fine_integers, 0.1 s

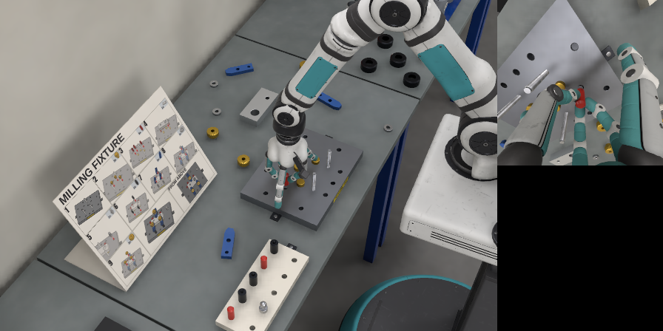R 497 60 72, 2 0 -100, 99 -12 2, 10, tips 0 -13 145, 89 -29 145, 8 11 146, -7 10 146, -94 -31 144. Base. Camera 43 1153 1497, 30 -58 -76, -90 -43 -2
49651,5970,7177,23421,20704,242,971,0,-1301,14524,8901,-2932,14531,761,1092,14585,-745,971,14559,-9432,-3063,14359,0,0,0

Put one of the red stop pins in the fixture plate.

49725,5932,6690,23421,20700,252,0,0,613,13241,8888,-2939,14539,-277,-555,13394,454,-429,13359,-9920,-3230,13986,0,6,-3
